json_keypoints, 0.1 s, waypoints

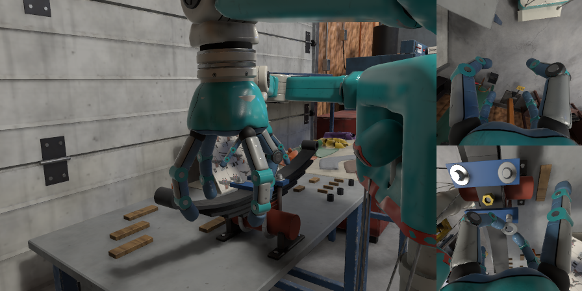R 375 -138 182, -2 0 -100, 22 -97 -1, 22, tips 0 -18 111, 87 0 116, 0 17 111, -79 0 120. L 375 367 261, -1 -1 -100, -78 -63 1, 77, tips 0 45 123, 45 0 123, 0 -45 123, -45 0 123. Base. Camera 327 708 381, 17 -97 -17, -99 -17 -3
{"right": {"points": [377.3, -138.0, 302.1, 369.9, -117.2, 182.3, 379.2, -157.9, 182.0], "thumb": [0.0, -18.4, 111.0], "index": [87.3, 0.0, 115.9], "middle": [0.0, 16.8, 110.6], "ring": [-79.0, 0.0, 119.7]}, "left": {"points": [375.7, 367.9, 380.5, 337.3, 336.9, 260.9, 412.8, 397.4, 260.1], "thumb": [0.0, 45.0, 122.8], "index": [44.8, 0.0, 123.2], "middle": [0.0, -45.2, 123.2], "ring": [-45.4, 0.0, 123.2]}, "base": [0.0, 0.0, 0.000]}

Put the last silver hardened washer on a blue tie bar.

{"right": {"points": [386.5, -133.5, 288.0, 375.3, -120.4, 168.5, 381.4, -146.8, 168.1], "thumb": [0.0, -16.1, 109.1], "index": [87.4, 0.0, 115.8], "middle": [0.0, 12.7, 108.0], "ring": [-78.8, 0.0, 119.8]}, "left": {"points": [377.3, 367.2, 381.1, 338.5, 336.9, 261.3, 414.6, 397.7, 260.9], "thumb": [0.0, 45.4, 122.8], "index": [44.5, 0.0, 123.2], "middle": [0.0, -45.0, 123.2], "ring": [-45.0, 0.0, 123.2]}}
